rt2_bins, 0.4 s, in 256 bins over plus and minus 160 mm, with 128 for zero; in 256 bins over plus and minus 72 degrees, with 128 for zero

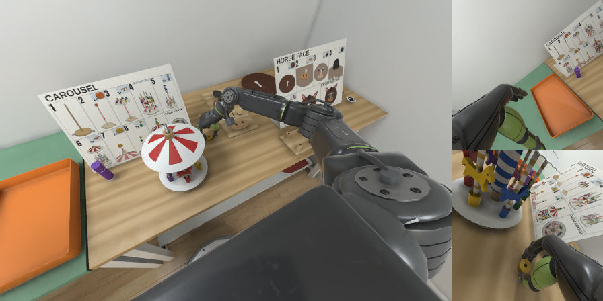R 544 -196 18, 0 -1 -100, 42 91 -1, 25, tips 15 25 124, 24 65 126, 6 66 126, -10 40 66, -21 39 60. L 331 483 397, -1 0 -100, -100 0 1, 96, tips 15 12 123, 21 -106 124, 4 -106 125, -13 -107 122, -28 -104 102. Base. Head -29 54. Camera 86 -33 581, 51 -28 -81, -48 -88 0

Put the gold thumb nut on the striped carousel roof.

0 128 128 128 128 128 128 233 128 136 126 127 123 126 128 124 127 128 128 124 129 129 126 128 128 128 128 128 128 0 128 128 128 128 128 128 128 128 128 128 128 128 128 128 128 128 128 128 128 128
